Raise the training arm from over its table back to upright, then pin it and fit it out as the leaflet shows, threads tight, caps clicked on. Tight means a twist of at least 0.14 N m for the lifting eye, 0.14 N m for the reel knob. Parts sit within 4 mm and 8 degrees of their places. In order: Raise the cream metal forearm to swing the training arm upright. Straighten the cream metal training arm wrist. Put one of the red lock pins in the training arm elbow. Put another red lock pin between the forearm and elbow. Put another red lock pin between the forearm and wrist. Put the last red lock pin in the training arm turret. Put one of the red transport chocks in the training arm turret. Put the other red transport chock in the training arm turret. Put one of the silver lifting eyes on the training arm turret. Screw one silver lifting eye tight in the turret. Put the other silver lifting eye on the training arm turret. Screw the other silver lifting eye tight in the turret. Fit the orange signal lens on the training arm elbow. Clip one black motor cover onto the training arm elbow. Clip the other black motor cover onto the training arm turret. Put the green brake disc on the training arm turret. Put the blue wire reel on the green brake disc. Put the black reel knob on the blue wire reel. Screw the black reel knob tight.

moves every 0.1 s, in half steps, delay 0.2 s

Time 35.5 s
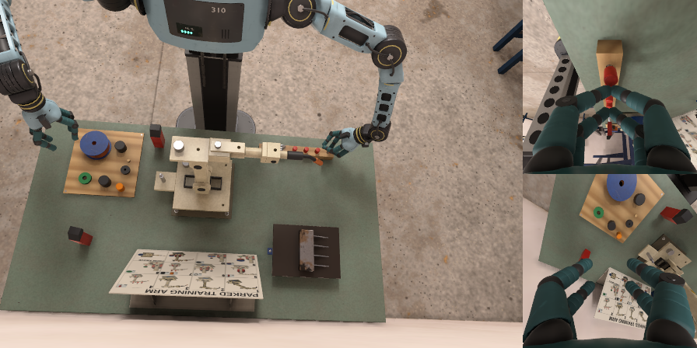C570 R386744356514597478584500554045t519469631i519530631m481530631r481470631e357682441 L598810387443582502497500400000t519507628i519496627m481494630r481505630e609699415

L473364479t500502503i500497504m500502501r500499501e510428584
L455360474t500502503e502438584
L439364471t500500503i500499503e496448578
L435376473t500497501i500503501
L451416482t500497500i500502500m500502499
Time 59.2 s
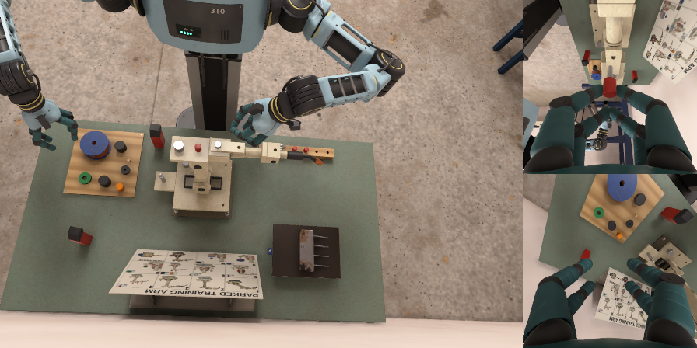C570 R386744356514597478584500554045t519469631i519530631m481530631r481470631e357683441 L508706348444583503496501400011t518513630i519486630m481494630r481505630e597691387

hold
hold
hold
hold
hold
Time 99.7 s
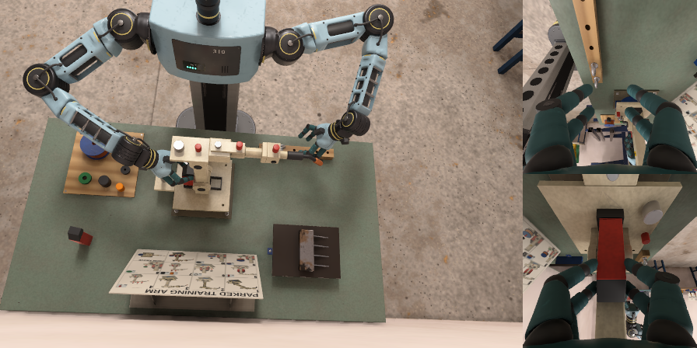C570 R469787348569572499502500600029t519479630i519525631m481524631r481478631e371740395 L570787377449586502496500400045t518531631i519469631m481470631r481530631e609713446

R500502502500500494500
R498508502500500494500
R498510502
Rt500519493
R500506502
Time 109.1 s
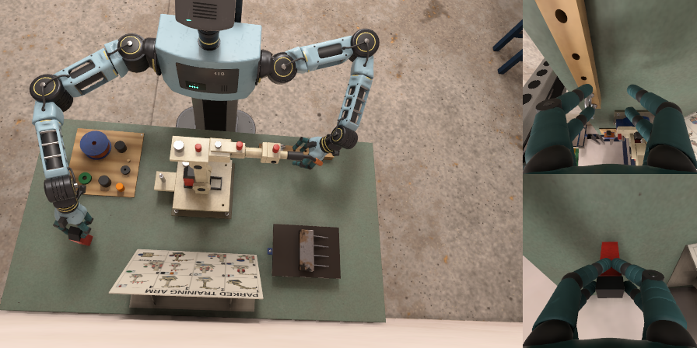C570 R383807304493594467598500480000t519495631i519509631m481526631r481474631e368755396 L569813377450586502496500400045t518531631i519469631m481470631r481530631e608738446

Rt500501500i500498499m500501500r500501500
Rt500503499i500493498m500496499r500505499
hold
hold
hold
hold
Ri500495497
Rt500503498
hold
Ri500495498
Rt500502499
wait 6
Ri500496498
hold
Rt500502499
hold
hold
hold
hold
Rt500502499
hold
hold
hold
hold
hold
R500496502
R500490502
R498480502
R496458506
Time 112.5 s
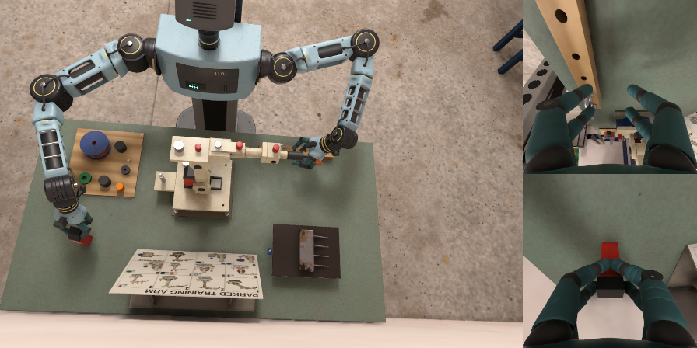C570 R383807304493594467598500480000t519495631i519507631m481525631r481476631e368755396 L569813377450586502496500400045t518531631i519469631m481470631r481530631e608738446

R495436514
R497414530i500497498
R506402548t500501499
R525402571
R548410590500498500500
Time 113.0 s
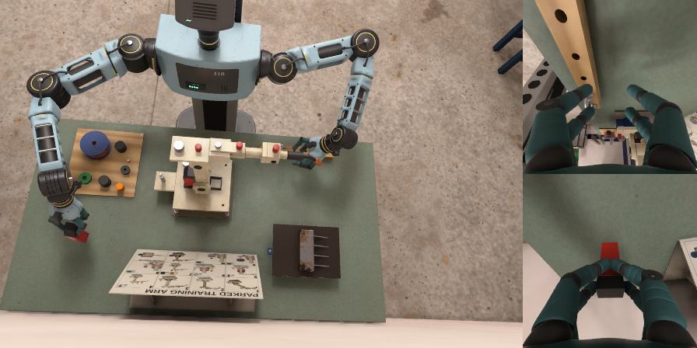C570 R383795307493594467598500480000t519495631i519508630m481525631r481476631e366752399 L569813377450586502496500400045t518531631i519469631m481470631r481530631e608738446

R577422608502496500500t500502499
R598432620504492500500
R612444623506482502500e488476533
R618454623508472502500e493478520
R622462618510460502500
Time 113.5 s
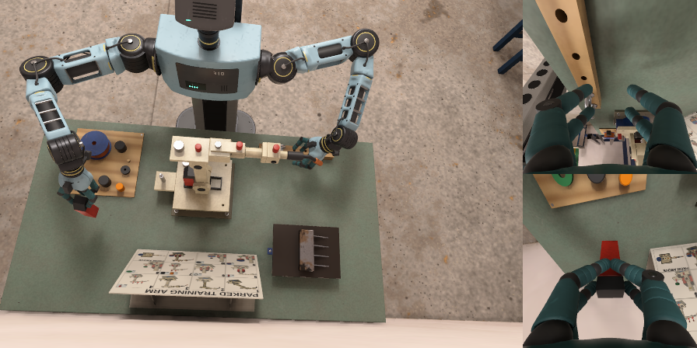C570 R395780325494594466598500482000t519494630i519508630m481525631r481476631e362749407 L569812377450586502496500400045t518531631i519469631m481470631r481530631e609738446

R624470614512450501500
R625474612514442501500
R627478612514438501500
R629480610512438501500
R631482608510438500500
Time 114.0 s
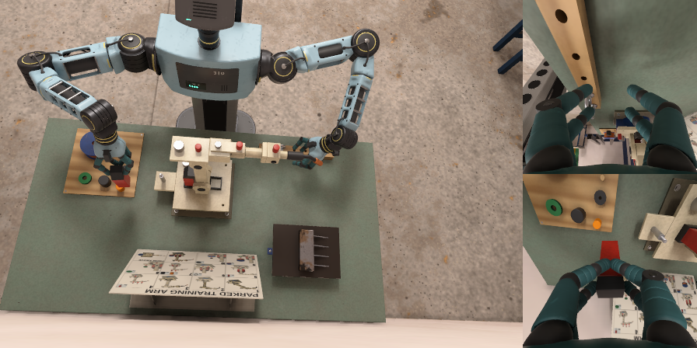C570 R420773348501596471599503512000t519494630i519508630m481525631r481476631e362745409 L569813377450586502496500400045t518531631i519469631m481470631r481530631e609738446

R633486606510438498500i500496499
R633488604508438498500
R635492602506438496500
R637494600506438496500e580466410
R639498596506438494500
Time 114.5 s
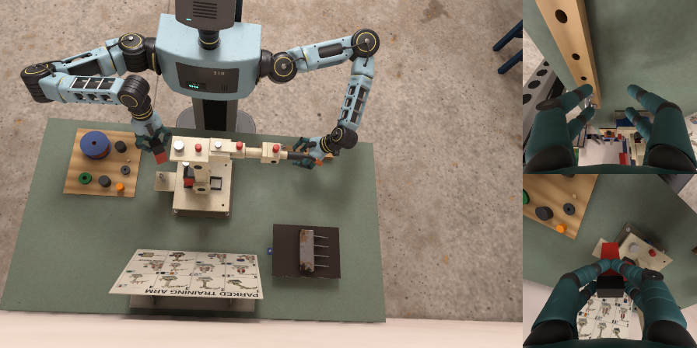C570 R446770369510597479585502552000t519494630i519507630m481525631r481476631e368741397 L569813377450586502496500400045t518531631i519469631m481470631r481530631e609738446

R640500591504436494500
R648504587502436492500
R654510583500434490500
R655518569499436488500
R650528547497438488500
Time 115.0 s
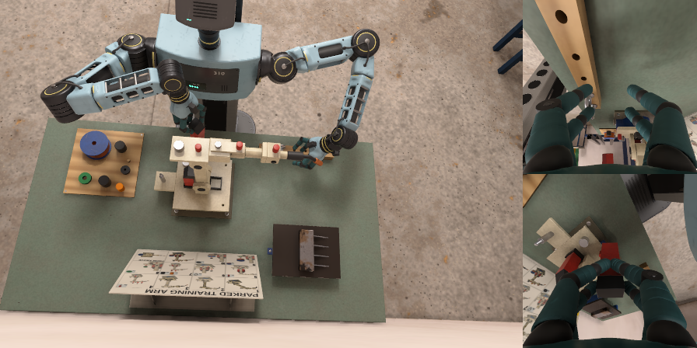C570 R475770386520597487556499583000t519494630i519507630m481525631r481476631e388734378 L569813377450586502496500400045t518531631i519469631m481470631r481530631e609738446

R637538514497442486500
R617548480495446486500
R586554446495456488500
R557554427496466490500
R531544428496476492500
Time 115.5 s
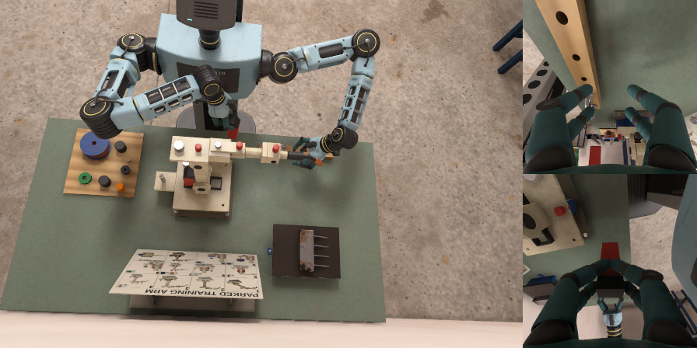C570 R503777391529596496519498598000t519494630i519507630m481525631r481476631e415735368 L570813377450586502496500400045t518531631i519469631m481470631r481530631e609738446

R515532441496484494500
R506518466498492494500
hold
R500502496
hold
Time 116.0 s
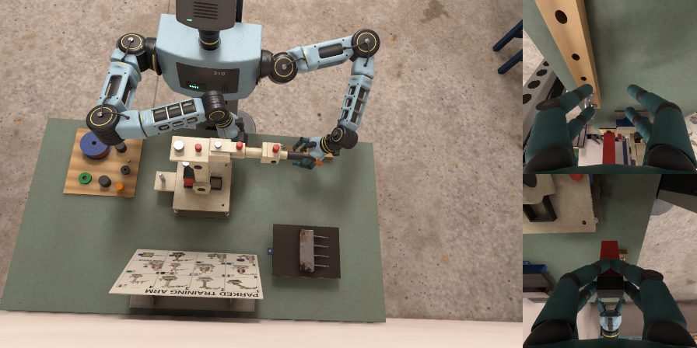C570 R509785379534594499504499600000t519494630i519507630m481525631r481476631e416743366 L569813377450586502496500400045t518531631i519469631m481470631r481530631e609737446

R498498500
hold
hold
hold
hold
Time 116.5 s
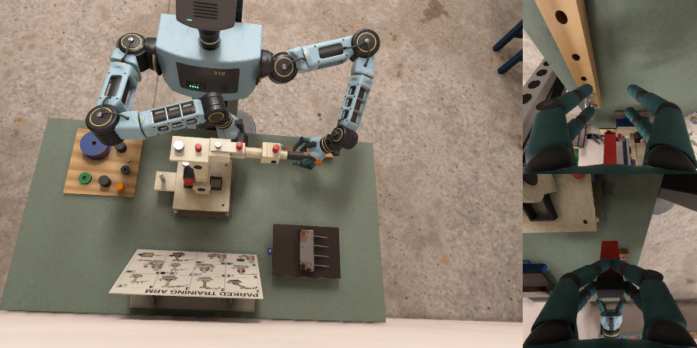C570 R509785379534594499504500600000t519494630i519507630m481525631r481476631e416743366 L570813377449586502496500400045t518531631i519469631m481470631r481530631e609737446

hold
Ri500497498
R498490502e502490500 L498490502e502496500
R498476502e502474500 L498476502e502482500
R498458502i500497499e502456500 L498458502e502462498
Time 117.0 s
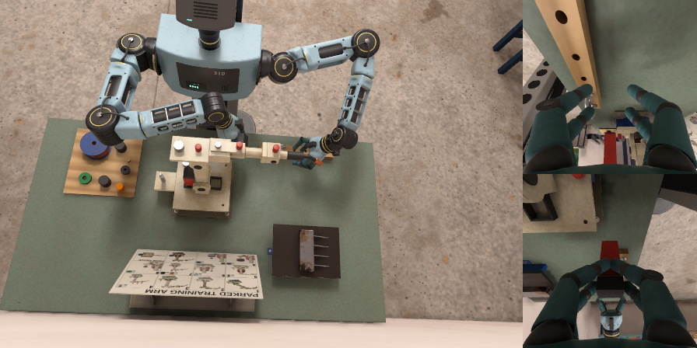C570 R509785379534594499504500600000t519494630i519507630m481525631r481476631e416743366 L569813377449586502496500400045t518531631i519469631m481470631r481530631e609737446

R498440502e502442500 L500442502e500444498
R498428502e502434500 L498428502e498438500
R498426502e502436500 L498428502e498440502
R498434502e502440500 L498434502e500444500
R498438502e502442500 L498438502e500444500
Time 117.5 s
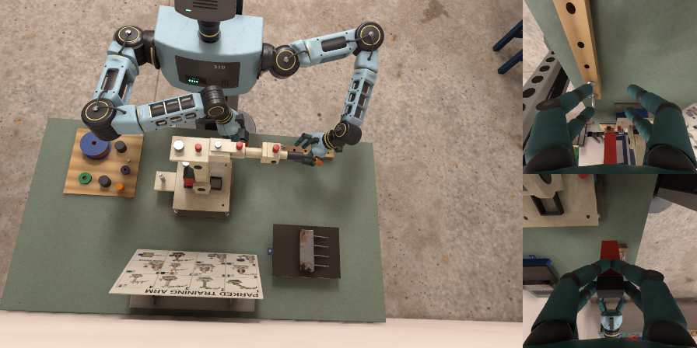C570 R509775378534594499504500600000t519494630i519508630m481525631r481476631e416735366 L570803377450586502496500400045t518531631i519469631m481470631r481530631e609730447

R498442502e502444500 L498442502e500444498
R498446502e502446500 L498446502e500446498
R496450502e500450500 L498450502e502448498
R496458502e500452500 L498458502e502450494
hold
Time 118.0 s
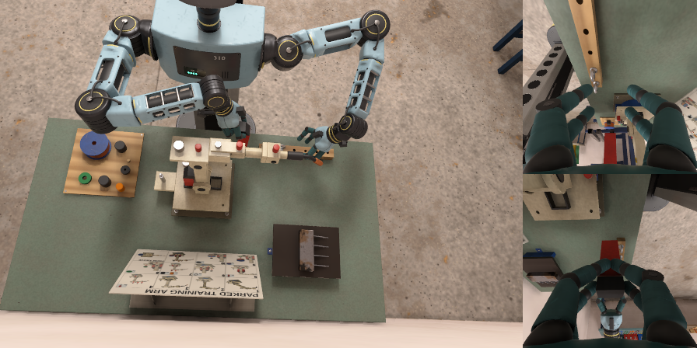C570 R509763378534594499504500600000t519494630i519508630m481525631r481476631e416723366 L570791377450586502496500400045t518531631i519469631m481470631r481530631e608719447

hold
hold
Ri500496499
hold
hold
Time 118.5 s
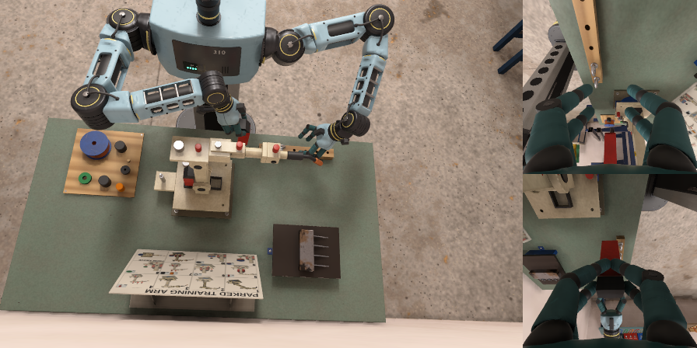C570 R509759378534594499504500600000t519494630i519508630m481525631r481476631e416717366 L570787377449586502496500400045t518531631i519469631m481470631r481530631e609712446

hold
hold
hold
hold
hold
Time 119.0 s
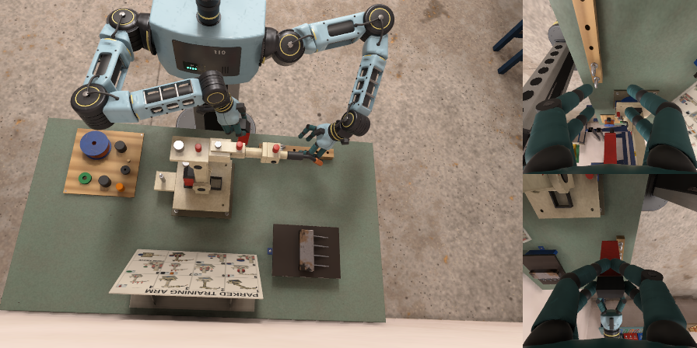C570 R509759378534594499504500600000t519494630i519507631m481525631r481476631e416717366 L570787377449586502496500400045t518531631i519469631m481470631r481530631e609712446

R498506504 L488498503500500504500t500504500i500496500m500495500r500505500
R498516504 L476496503500500510500
R498536506 L448494506501500524500m500496500r500504500
R498554508 L422492508502500538500t500502500i500498500
R498578510 L398492511502500550500
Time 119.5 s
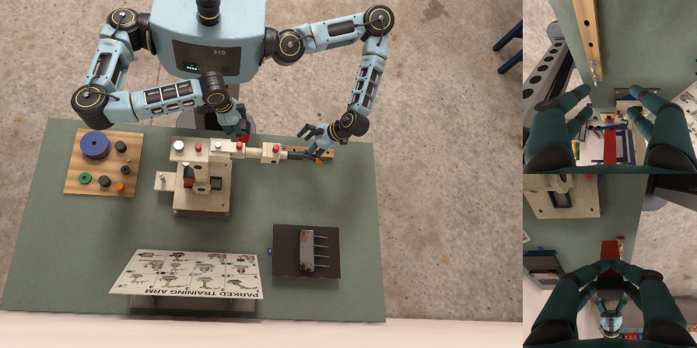C570 R509760379534594499504500600000t519494630i519507631m481525631r481476631e416718366 L567787377447585503496500400051t518534631i519466631m481466631r481534631e609712446

R499594512 L382492512503498556500
R498592510498498500500 L377496514501498556500
R496582510 L378500512500498552500
R496560510 L388508511502498542500
R498542508 L404512509502498532500
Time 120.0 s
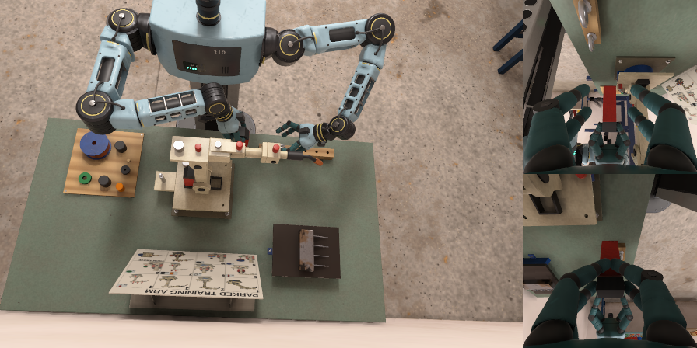C570 R509778380534594499504500600000t519494630i519507631m481525631r481476631e416726366 L544785379420559503496500400054t518535631i519465631m481465631r481535631e611717441

R498524506 L428514507
L450512506
R498502502 L472508505
hold
hold
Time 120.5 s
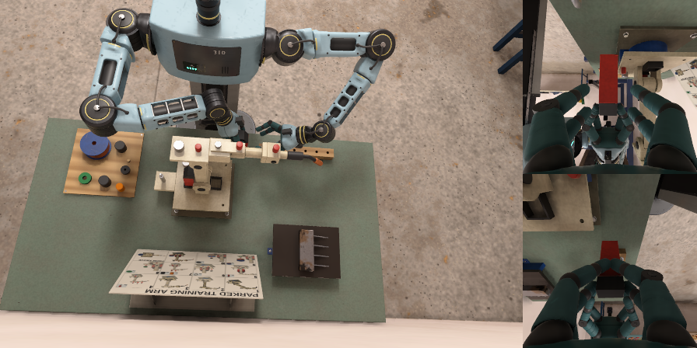C570 R509784381534594499503500600000t519494630i519507631m481525631r481476631e416729366 L530787380412548503496500400054t518535631i519465631m481465631r481535631e612721434

hold
Ri500497498
hold
hold
Ri500497499
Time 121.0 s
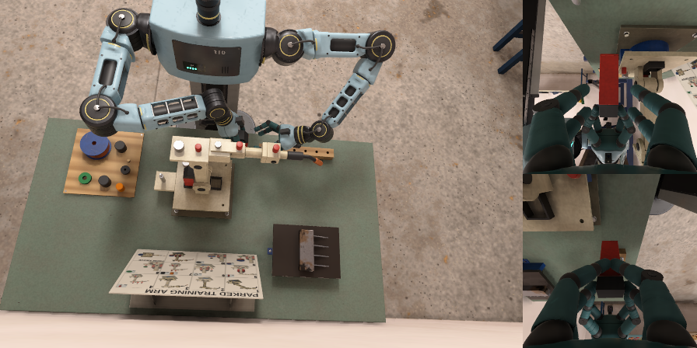C570 R509784381534594499503500600000t519494630i519507630m481525631r481476631e416729366 L529788380412548503497500400054t518535631i519465631m481465631r481535631e612721433

hold
hold
hold
hold
hold
